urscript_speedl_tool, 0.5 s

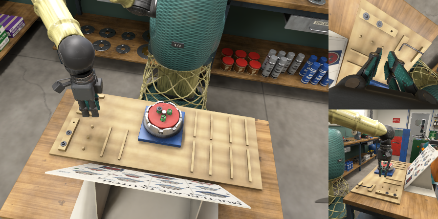R -191 640 501, -1 100 1, -5 -1 100, 18. Camera 752, 6 78 63, 100 -8 0

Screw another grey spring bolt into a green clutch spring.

speedl(in_tool([0.075, -0.002, 0.037, 0.01, 0.00, -1.19]), a=5)
rq_move(214)
